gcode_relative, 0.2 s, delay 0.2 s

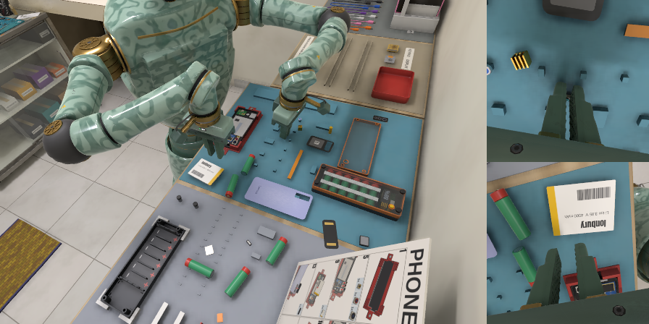R 481 -114 71, -1 1 -100, -88 -48 0, 17. L 500 104 14, -12 -4 -99, 35 -94 0, 6. Base. Camera 941 -293 610, -56 31 -77, 57 81 -9

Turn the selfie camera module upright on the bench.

T2 G91 G1 X0.7 Y0.1 Z0.2 A0.0 B0.0 C0.0 S15.0
